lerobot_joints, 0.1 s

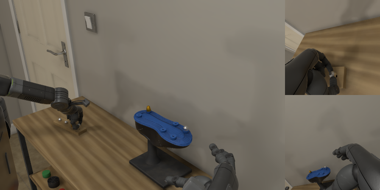R joints 38 38 -14 108 -76 53 -146, 461 -98 357, -21 95 -22, 93 27 25, 96, tips 15 -12 123, 21 106 124, 4 106 125, -13 107 122, -28 104 102. L joints 92 107 -120 91 47 -44 79, 244 723 26, 0 0 -100, -39 -92 0, 4, tips 17 -34 106, 18 -61 108, 6 -45 63, -10 -43 56, -22 -42 51. Torso joints 302. Base. Camera 246 -623 785, 20 88 -43, 97 -24 -6
{"right_j1.pos": 37.7, "right_j2.pos": 37.8, "right_j3.pos": -14.5, "right_j4.pos": 108.3, "right_j5.pos": -76.4, "right_j6.pos": 53.0, "right_j7.pos": -146.5, "right_grip.pos": 100, "right_thumb_x.pos": 14.9, "right_thumb_y.pos": -12.0, "right_thumb_z.pos": 123.1, "right_index_x.pos": 21.1, "right_index_y.pos": 105.7, "right_index_z.pos": 124.2, "right_middle_x.pos": 3.9, "right_middle_y.pos": 106.3, "right_middle_z.pos": 125.3, "right_ring_x.pos": -12.5, "right_ring_y.pos": 106.7, "right_ring_z.pos": 121.6, "right_little_x.pos": -28.1, "right_little_y.pos": 104.4, "right_little_z.pos": 102.2, "left_j1.pos": 91.9, "left_j2.pos": 106.8, "left_j3.pos": -119.8, "left_j4.pos": 91.0, "left_j5.pos": 46.6, "left_j6.pos": -43.6, "left_j7.pos": 78.7, "left_grip.pos": 4, "left_thumb_x.pos": 17.3, "left_thumb_y.pos": -33.9, "left_thumb_z.pos": 106.1, "left_index_x.pos": 18.0, "left_index_y.pos": -60.5, "left_index_z.pos": 107.7, "left_middle_x.pos": 6.5, "left_middle_y.pos": -44.9, "left_middle_z.pos": 62.8, "left_ring_x.pos": -10.5, "left_ring_y.pos": -43.1, "left_ring_z.pos": 55.7, "left_little_x.pos": -22.1, "left_little_y.pos": -42.2, "left_little_z.pos": 50.8, "t1.pos": 302.4, "forward.pos": 0.0, "left.pos": 0.0, "turn_left.pos": 0.0}

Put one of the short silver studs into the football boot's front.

{"right_j1.pos": 37.6, "right_j2.pos": 37.8, "right_j3.pos": -14.4, "right_j4.pos": 108.3, "right_j5.pos": -76.4, "right_j6.pos": 53.0, "right_j7.pos": -146.6, "right_grip.pos": 100, "right_thumb_x.pos": 14.9, "right_thumb_y.pos": -12.0, "right_thumb_z.pos": 123.1, "right_index_x.pos": 21.1, "right_index_y.pos": 105.6, "right_index_z.pos": 124.3, "right_middle_x.pos": 3.9, "right_middle_y.pos": 106.3, "right_middle_z.pos": 125.3, "right_ring_x.pos": -12.6, "right_ring_y.pos": 106.7, "right_ring_z.pos": 121.6, "right_little_x.pos": -28.1, "right_little_y.pos": 104.3, "right_little_z.pos": 102.2, "left_j1.pos": 92.7, "left_j2.pos": 108.9, "left_j3.pos": -114.8, "left_j4.pos": 99.3, "left_j5.pos": 42.5, "left_j6.pos": -52.1, "left_j7.pos": 82.0, "left_grip.pos": 0, "left_thumb_x.pos": 17.8, "left_thumb_y.pos": -39.7, "left_thumb_z.pos": 103.6, "left_index_x.pos": 18.7, "left_index_y.pos": -55.6, "left_index_z.pos": 104.9, "left_middle_x.pos": 6.5, "left_middle_y.pos": -45.0, "left_middle_z.pos": 62.7, "left_ring_x.pos": -10.2, "left_ring_y.pos": -42.6, "left_ring_z.pos": 55.8, "left_little_x.pos": -21.7, "left_little_y.pos": -42.2, "left_little_z.pos": 50.9, "t1.pos": 302.5, "forward.pos": 0.1, "left.pos": 0.0, "turn_left.pos": 0.0}
